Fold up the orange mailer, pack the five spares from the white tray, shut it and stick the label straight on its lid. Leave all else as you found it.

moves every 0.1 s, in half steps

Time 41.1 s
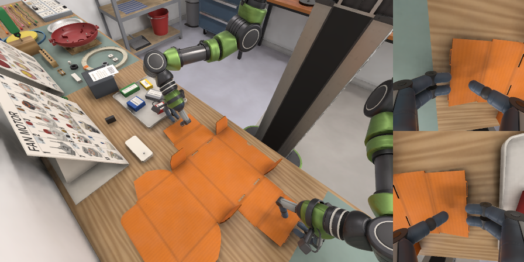C554 R484642366510599490433514573028t500475629i512520629m488520630e545581422 L568642276490599510433486573029t500525630i512479630m488480629e628581332

Li500495501
Lm500497501
R502500502 L500502500
R502512502i500501500 L500512500
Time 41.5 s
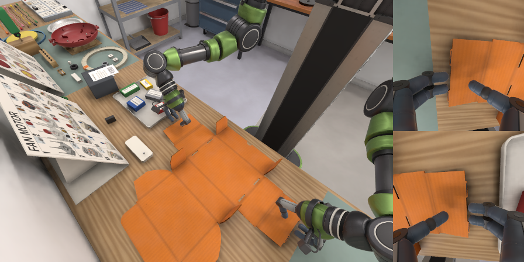C554 R484642366510599490433514573032t500475629i512524631m488524631e545581422 L568642275490599510433486573033t500525630i512476631m488476631e628581332

R502524502 L498522500
R506526497 L497524505
R509518492 L493516509
R510498490 L492500512
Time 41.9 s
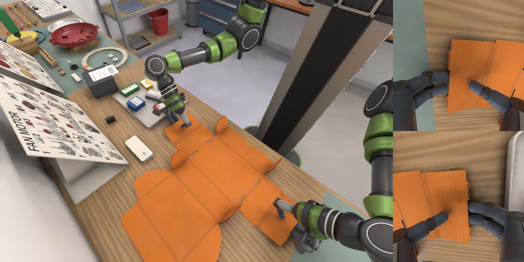C554 R485646366510599490433514573033t500475629i512524631m488524631e544581422 L567645276491599510433486573033t500525630i512475631m488476631e627581332

R511480492 L494482511
R511462492 L492464512
R514452489m500499499 L490452514
R518442485m500498499 L485442519i500502500
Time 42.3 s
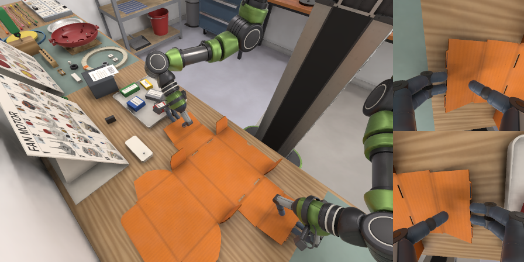C554 R486640364509599490433514573035t500475629i512526631m488526631e546581422 L566641277491599510433487573035t500525630i512474631m488474631e628581333

R523436480i500498500 L482436523m500502499
R527430471i500497499m500497499 L475430531i500503499m500503499
R535426466 L468426538
R542426458i500496499m500496499 L461428545i500503499m500503499
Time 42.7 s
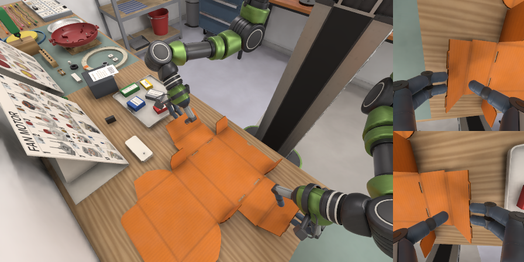C554 R490630360509599490433514573034t500475629i512526630m488526631e547581422 L562630281491599509433487573034t500525630i512475631m488474631e628581335

R547430453 L456430552m500503499
R550436449 L453436555i500503500m500503499
R554442446 L451442557
R557450442i500498500 L447450560
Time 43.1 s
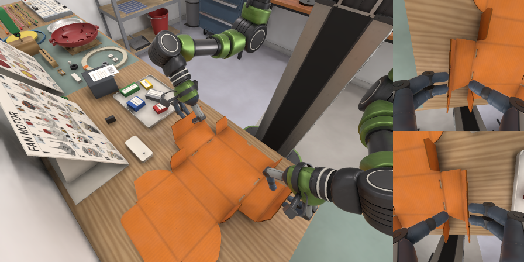C554 R497621352509599490433514573032t500475629i512524630m488524630e549582421 L555621289491599509433487573032t500525630i512476630m488476630e627582337

R559458439 L444458564m500502500
R562468437 L442466567
R564476434 L439476569m500501500
R567486430i500500501 L435486572i500500499
